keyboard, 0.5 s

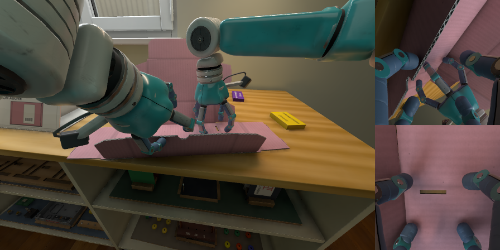R 74 203 343, 16 99 2, -64 12 -76, 69, tips 0 -41 123, 41 0 123, 0 41 123, -42 0 123. L -39 131 226, 24 69 68, -94 -2 35, 63, tips 0 39 123, 34 0 123, 0 -38 123, -38 0 123. Base. Head 0 31. Camera 224, 0 51 86, 100 0 0

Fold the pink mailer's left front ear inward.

R> z5 middle 0 1 0 L> a103 f5 s13 k15 e9 j17 z56 thumb 0 21 0 index 21 0 0 middle 0 -20 0 ring -21 0 0
